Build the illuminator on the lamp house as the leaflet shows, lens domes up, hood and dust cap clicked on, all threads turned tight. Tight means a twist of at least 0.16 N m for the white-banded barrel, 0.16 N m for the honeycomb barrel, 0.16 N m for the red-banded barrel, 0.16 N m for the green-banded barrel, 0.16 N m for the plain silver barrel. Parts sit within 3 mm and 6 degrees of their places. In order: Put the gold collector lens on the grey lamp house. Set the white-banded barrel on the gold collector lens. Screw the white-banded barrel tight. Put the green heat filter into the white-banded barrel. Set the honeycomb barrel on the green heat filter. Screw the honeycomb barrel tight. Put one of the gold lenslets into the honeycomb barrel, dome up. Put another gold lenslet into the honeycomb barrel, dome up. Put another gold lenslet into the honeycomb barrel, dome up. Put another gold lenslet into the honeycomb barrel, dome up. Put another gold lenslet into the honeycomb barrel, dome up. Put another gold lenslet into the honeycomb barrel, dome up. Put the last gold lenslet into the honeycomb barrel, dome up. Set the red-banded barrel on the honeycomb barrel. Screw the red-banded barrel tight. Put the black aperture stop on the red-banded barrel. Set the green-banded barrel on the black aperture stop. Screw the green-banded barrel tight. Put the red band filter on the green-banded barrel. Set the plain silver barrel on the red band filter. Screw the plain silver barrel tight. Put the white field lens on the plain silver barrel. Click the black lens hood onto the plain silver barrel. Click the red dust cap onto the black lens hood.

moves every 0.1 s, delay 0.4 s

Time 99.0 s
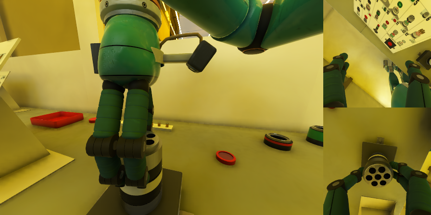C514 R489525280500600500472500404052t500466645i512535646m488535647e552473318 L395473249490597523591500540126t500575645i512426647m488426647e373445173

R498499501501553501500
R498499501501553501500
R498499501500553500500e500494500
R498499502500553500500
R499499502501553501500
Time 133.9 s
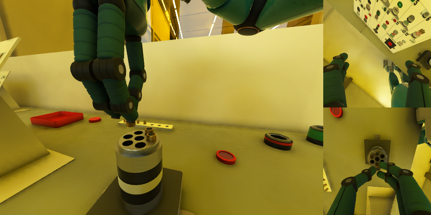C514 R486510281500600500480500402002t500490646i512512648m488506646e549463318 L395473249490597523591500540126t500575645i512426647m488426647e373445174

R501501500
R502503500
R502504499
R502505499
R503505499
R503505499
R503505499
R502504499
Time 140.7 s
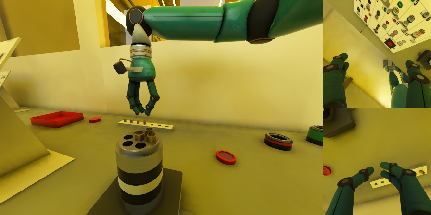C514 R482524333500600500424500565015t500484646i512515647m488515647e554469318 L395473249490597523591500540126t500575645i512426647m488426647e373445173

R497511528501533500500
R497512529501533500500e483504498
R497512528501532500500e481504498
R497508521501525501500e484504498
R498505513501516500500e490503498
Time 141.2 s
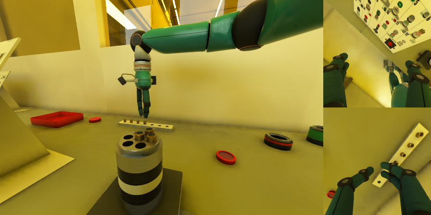C514 R480531349500600500479500598015t500484646i512516647m488515647e546473318 L395473249490597523591500540126t500575645i512426647m488426647e373445173

R499502507501508500500
hold
hold
hold
hold
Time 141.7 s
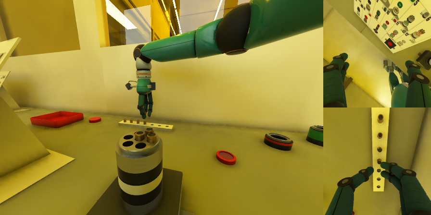C514 R479535360500600500523500597015t500484646i512516647m488515647e539474317 L395473249490597523591500540126t500575645i512426647m488426647e373445173

R500508502
R500515503500499500500
R500515502
R500511500
R500507499
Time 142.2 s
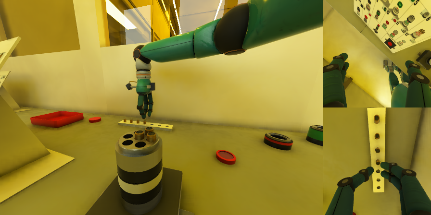C514 R478535360500600500525500597015t500484646i512516647m488515647e539474317 L395473249490597523591500540126t500575645i512426647m488426647e373445174

R500505500
hold
R500501500
hold
hold
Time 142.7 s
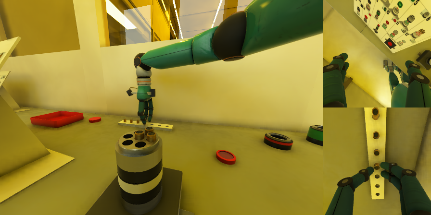C514 R478542361500600500524500597015t500484646i512516647m488515647e538478317 L395473249490597523591500540126t500575645i512426647m488426647e373445174

R500500499
hold
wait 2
Rt500506500i500495500m500495500
hold
Rt500506500i500495500m500495500
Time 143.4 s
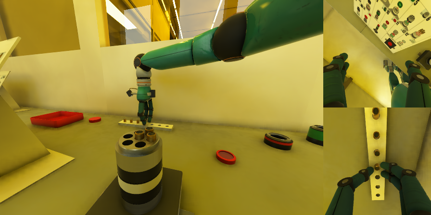C514 R478542361500600500524500597015t500484646i512516647m488515647e538478317 L395473249490597523591500540126t500575645i512426647m488426647e373445174

Ri500495500m500495500
Rt500500499i500500499m500495500
Rt500500499i500500499m500495500
Rt500503499i500497499m500499500
Rt500507498i500494499m500499499
Rt500506498
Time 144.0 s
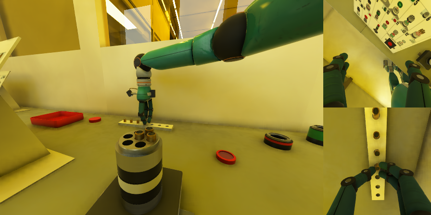C514 R478542361500600500524500597005t500488646i512512647m488509647e538478317 L395473249490597523591500540126t500575645i512426647m488426647e373445174

hold
hold
R500496500
R500491500
R500484500
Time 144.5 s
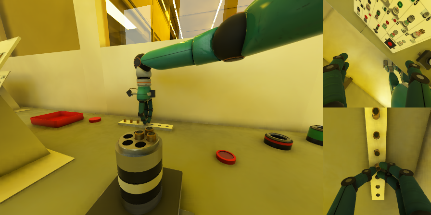C514 R478542361500600500524500597002t500490645i512512647m488506646e538478317 L395473249490597523591500540126t500575645i512426647m488426647e373445174

R500479498500498500500
R501475487500487500500
R503474475499475500500e521484503
R504475467499469500500e525484502
R505479463499467500500e523488502
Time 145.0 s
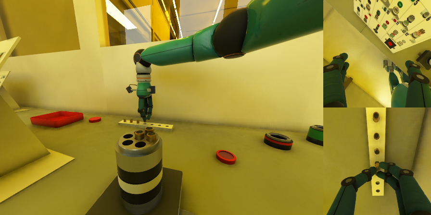C514 R478537361500600500524500597002t500491645i512513648m488506646e538476317 L395473249490597523591500540126t500575645i512426647m488426647e373445174

R505482460499466500500e521490501
R505483460499467500500
R504483460499467500500
R505485460499467500500
R505485460499467500500t500503499i500494497
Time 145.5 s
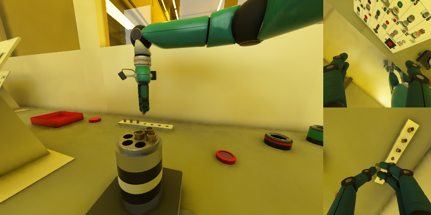C514 R481523342500600500467500594002t500491645i512513648m488506646e551468318 L395473249490597523591500540126t500575645i512426647m488426647e373445174

R504485459499467499500
R505486458499467499500
R505487459499467500500e503491499
R505488459499467500500
R504489458499467500500
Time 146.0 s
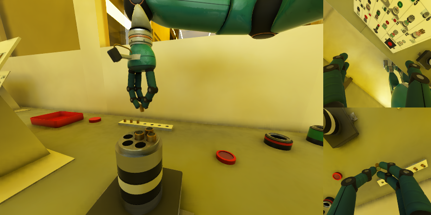C514 R483515320500600500417500556002t500490645i512512647m488506646e557464318 L395473249490597523591500540126t500575645i512426647m488426647e373445173

R504491458499467500500
R505494459499468499500
R504501470500476499500
R502506482500485500500
R500505492499492500500
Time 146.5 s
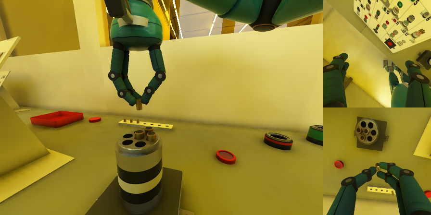C514 R486508296499600500400499495002t500490646i512512647m488506646e557461318 L395473249490597523591500540126t500575645i512426647m488426647e373445174

hold
hold
hold
hold
hold
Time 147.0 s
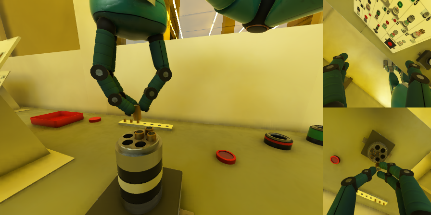C514 R487509287500600500405500468002t500490646i512512647m488506646e554462318 L395473249490597523591500540126t500575645i512426647m488426647e373445174

hold
R501501499
R501503498
R501505498
R501505497
R501505497
R501505497
R501504497
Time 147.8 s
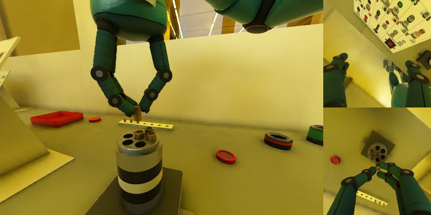C514 R488510286500600500405500469002t500490646i512512647m488506646e554462318 L395473249490597523591500540126t500575645i512426647m488426647e373445174

R501504498
R501504499
R500503499
R500502500
R500503500
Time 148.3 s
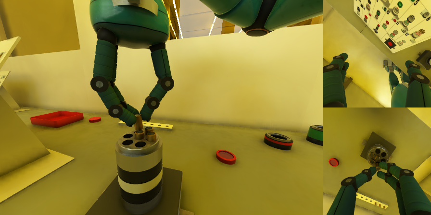C514 R488513285500600500405500468002t500490646i512512647m488506646e554464318 L395473249490597523591500540126t500575645i512426647m488426647e373445174

R500503500
R500503500
R500503500
hold
R500501500
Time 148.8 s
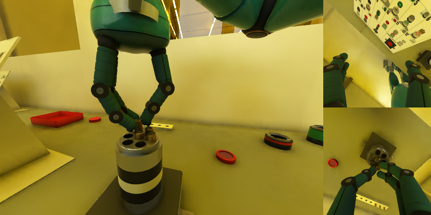C514 R488514285500600500405500469002t500490646i512512647m488506646e554465318 L395473249490597523591500540126t500575645i512426647m488426647e373445174

hold
hold
Rt500503499i500494498
Rt500501500i500497499
Rt500499500i500501500
Rt500498500i500502500m500502500
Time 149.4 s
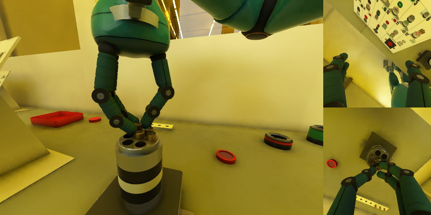C514 R488516285500600500405500469002t500490646i512512647m488506646e554465318 L395473249490597523591500540126t500575645i512426647m488426647e373445174

Rt500497500i500503500m500504500
Rt500496500i500503500m500505500
hold
Ri500499500m500502500
hold
hold
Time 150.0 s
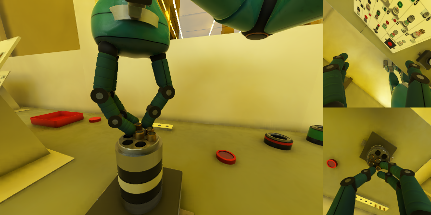C514 R488516285500600500405500469006t500488646i512514647m488508646e554465318 L395473249490597523591500540126t500575645i512426647m488426647e373445174

R500497500t500498500i500501500m500503501
R500493500m500504501
R500487500
R499483503
R496488519502503501500
R492497536504507501500m500501500e507496499
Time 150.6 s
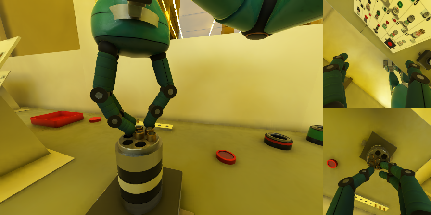C514 R488515285500600500405500469012t500484646i512515647m488512646e554464318 L395473249490597523591500540126t500575645i512426647m488426647e373445174

R490507546505508502500e507502500
R489513548506508502500e505506501
R490518547505508502500e502509501
R489516547506508503500
R489518547506508503500
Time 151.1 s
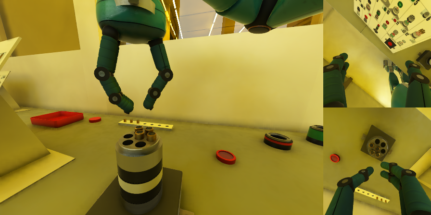C514 R486510293499600503404500474015t500483646i512516647m488515647e556462318 L395473249490597523591500540126t500575645i512426647m488426647e373445174

R489519547506508503500
R489519547506508503500
R489519546506508503500
R489520546506508504500
R489520546505508504500
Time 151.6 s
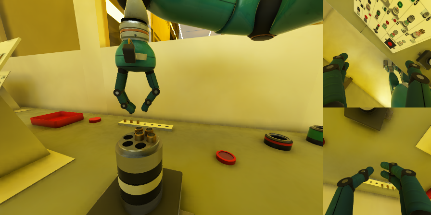C514 R480519322496599514401497490015t500483646i512516647m488515647e556468318 L395473249490597523591500540126t500575645i512426647m488426647e373445173

R489519546505508504500e486509500
R489519544506507504500
R491515534505505503500
R494509522503504503500
R497504511
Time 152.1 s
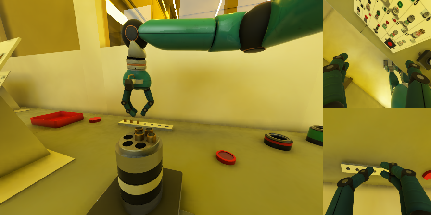C514 R474530348493597523401491506015t500483646i512516647m488515647e549474318 L395473249490597523591500540126t500575645i512426647m488426647e373445174

hold
R499500500501500500500
hold
hold
hold
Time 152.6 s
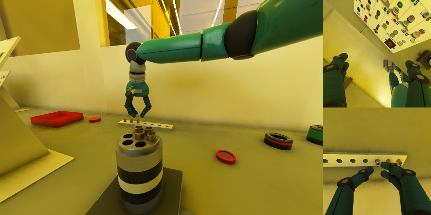C514 R470535362491595529402487513015t500483646i512516647m488515647e545477318 L395473249490597523591500540126t500575645i512426647m488426647e373445174

R499508504
R498516507
R499516505
R499510502
R500507500
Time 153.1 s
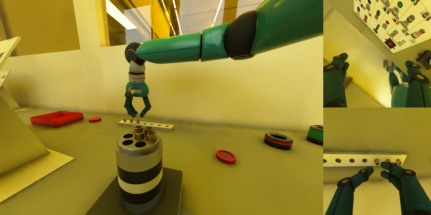C514 R470535362491595530402487513015t500483646i512516647m488515647e544478318 L395473249490597523591500540126t500575645i512426647m488426647e373445174

R500505499
R500503500
hold
hold
R500500499
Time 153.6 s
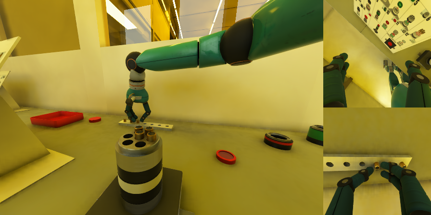C514 R470542364491595530402487513015t500483646i512516647m488515647e543481317 L395473249490597523591500540126t500575645i512426647m488426647e373445174

R500499498
Rt500499500
hold
hold
Rt500505500i500494500m500495500
hold
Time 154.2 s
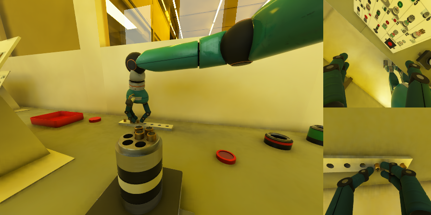C514 R470542364491595530402487513015t500484646i512516647m488515647e543481317 L395473249490597522591500540126t500575645i512426647m488426647e373445174

Rt500505500i500494500m500495500
Rt500505500i500494500m500495500
Rt500503500i500496499m500495500
Rt500500499i500499499m500495500
R500500500t500503498i500496498m500499499
Rt500506498i500494498m500499499
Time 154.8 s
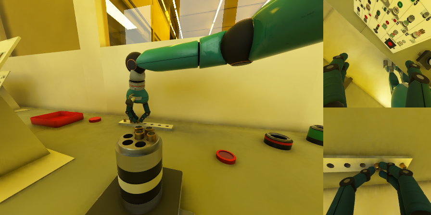C514 R470542364491595530402487513006t500488646i512511647m488511647e543481318 L395473249490597523591500540126t500575645i512426647m488426647e373445174

hold
hold
Rt500503499
hold
hold
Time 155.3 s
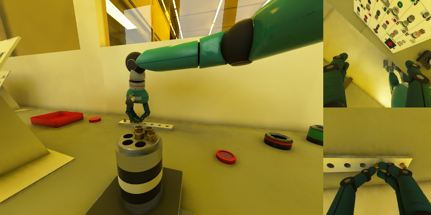C514 R470542364491595530402487513001t500490645i512510648m488506646e543481318 L395473249490597523591500540126t500575645i512426647m488426647e373445174

R500496500
R500490500
R500483500
R501478497500497500500
R503472486500484500500
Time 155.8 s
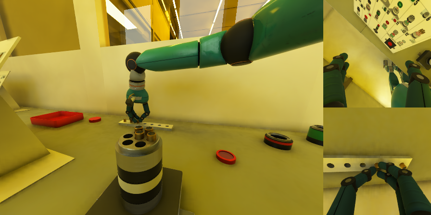C514 R470541364491595530402487513001t500490646i512510648m488506646e544480318 L395473249490597523591500540126t500575645i512426647m488426647e373445174

R507469474499471500500e530482502
R509472466499466500500e534483501
R509475462499465500500
R510479460499464500500
R510479459499464500500
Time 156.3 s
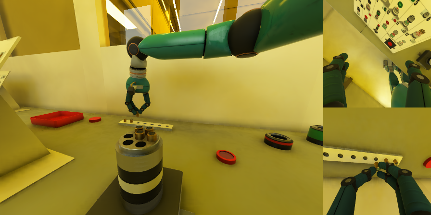C514 R471528357484595527401487490001t500490646i512510648m488506646e551474318 L395473249490597523591500540126t500575645i512426647m488426647e373445173

R510482457499464499500
R510483457499464499500
R509485457499465500500
R509486457499465500500e512494497
R510487457499464500500e508494498
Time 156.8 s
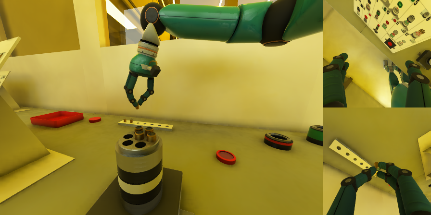C514 R477515335471595512430487430001t500490646i512510648m488506646e566469318 L395473249490597523591500540126t500575645i512426647m488426647e373445174

R509488456499464500500e504497499
R509492455499464499500e499500500
R508492455499464500500
R508496454499465500500
R509498454499465499500
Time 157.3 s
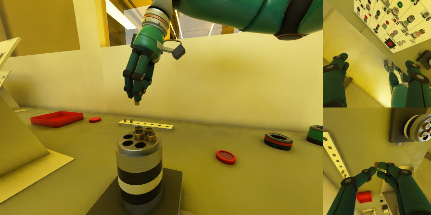C514 R482508310470595491489487401001t500490646i512510648m488506646e572466316 L395473249490597522591500540126t500575645i512426647m488426647e373445174

R508501455499464499500
R507505457499466500500e481505503
R505509467499474500500
R502509481500483500500
R501506492500492500500
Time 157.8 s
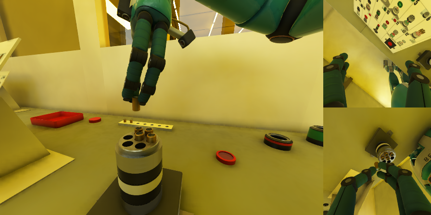C514 R487506285483595474554487417001t500490646i512510648m488506646e567468317 L395473249490597522591500540126t500575645i512426647m488426647e373445173

R500502498499498500500
hold
hold
hold
hold
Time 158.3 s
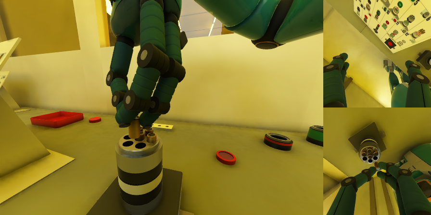C514 R489510274491595471576487436001t500490646i512510648m488506646e562471318 L395473249490597523591500540126t500575645i512426647m488426647e373445173

hold
R500502501
R501504501
R501505501
R501505502
R501505502
R501505501
R501505501
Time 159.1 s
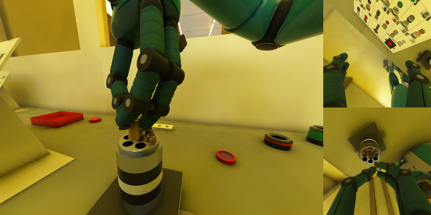C514 R489511275491595470576487436001t500490646i512510648m488506646e562472318 L395473249490597523591500540126t500575645i512426647m488426647e373445173

R501505501
R501504501
R500499500
hold
hold
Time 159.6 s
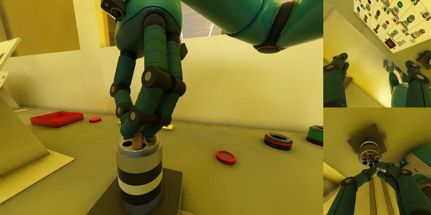C514 R489513276491595470576487436001t500490646i512510648m488506646e563473318 L395473249490597523591500540126t500575645i512426647m488426647e373445173

hold
hold
hold
hold
R500501500
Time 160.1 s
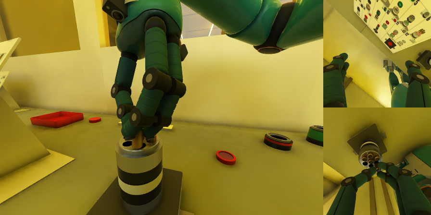C514 R490513276491595470576487436001t500490646i512510648m488506646e563473318 L395473249490597523591500540126t500575645i512426647m488426647e373445173

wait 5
R500501500
hold
hold
hold
hold
R500501501
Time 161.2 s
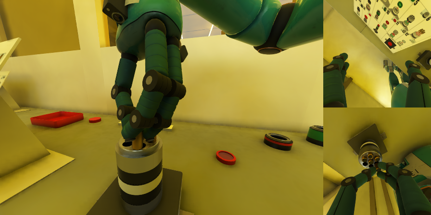C514 R490514276491595470576487436001t500490646i512510648m488506646e563474318 L395473249490597523591500540126t500575645i512426647m488426647e373445173

hold
R500502501
hold
R500503500
R500504500
R500504500
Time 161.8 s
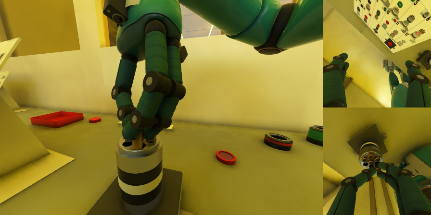C514 R489514276491595470576487436001t500490646i512510647m488506646e563474318 L395473249490597523591500540126t500575645i512426647m488426647e373445173

R500500500
hold
hold
hold
hold
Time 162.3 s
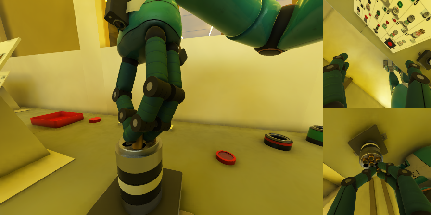C514 R490515276491595470575487436001t500490645i512509647m488506646e563474318 L395473249490597523591500540126t500575645i512426647m488426647e373445173

hold
Rt500502499m500499499
R500500499
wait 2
R500501500
hold
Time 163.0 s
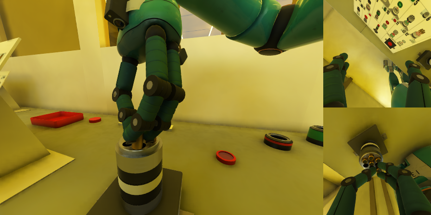C514 R490515276491595470576487436001t500490645i512509647m488506646e563474318 L395473249490597523591500540126t500575645i512426647m488426647e373445173

hold
Ri500497499
Rt500501500i500499500
Rt500499500i500501500m500501500
Rt500498500i500502500m500502500
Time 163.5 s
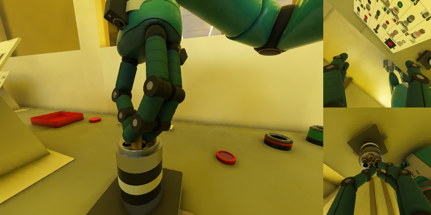C514 R490515276491595470576487436001t500490645i512509647m488506645e563474318 L395473249490597523591500540126t500575645i512426647m488426647e373445173

Rt500497500i500503500m500504500
Rt500496500i500504500m500505500
Rt500497500
Ri500504500
Ri500502500m500502501
Rm500502501
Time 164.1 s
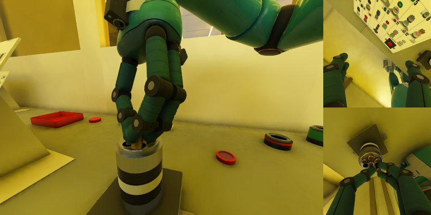C514 R490515276491595470576487436007t500487646i512512647m488509645e563474318 L395473249490597523591500540126t500575645i512426647m488426647e373445173

Ri500500499m500502501
hold
hold
R501498501495500502500t500499500i500501500m500503500
R501497503490501505500
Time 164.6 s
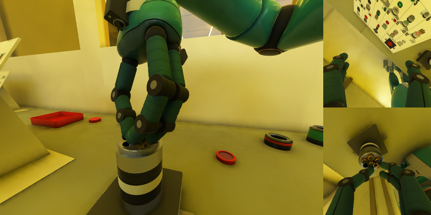C514 R490515276491595470576487436012t500485646i512514647m488513646e563474318 L395473249490597523591500540126t500575645i512426647m488426647e373445173

R502498504486502507500
R503500504484502507500t500499500
R502501504484501507500
R501501504484501508500
R502502503484502508500
R502503503485502507500
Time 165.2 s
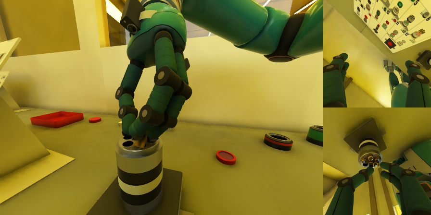C514 R490514277482586452576481437014t500484646i512515646m488516646e572481316 L395473249490597523591500540126t500575645i512426647m488426647e373445173

R501502502491501504500
hold
hold
hold
hold
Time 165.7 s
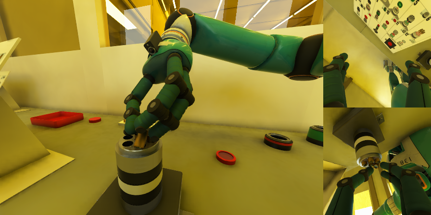C514 R491514278471568433577475441015t500483646i512515646m488516646e580489313 L395473249490597523591500540126t500575645i512426647m488426647e373445173

R499501500
R499502500
R499502500
hold
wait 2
Rt500505500i500495500m500496500
